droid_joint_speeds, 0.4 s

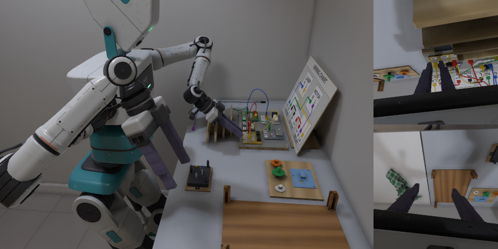R joints 106 93 -63 131 -80 105 -134, 343 -395 277, 43 -6 -90, 13 99 0, 89. L joints 98 43 -122 136 25 -81 112, 476 176 61, 74 4 -67, -5 100 0, 19. Torso joints 309. Base. Camera 489 -945 699, -18 86 -47, 98 18 -5

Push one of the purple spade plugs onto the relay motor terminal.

[0.00, 0.00, 0.00, 0.00, 0.00, 0.00, 0.01, 0.31, 0.16, -0.06, 0.43, 0.03, 1.02, -0.29, 0.09, 0.85, 0.001, 0.000, 0.000, 0.000]
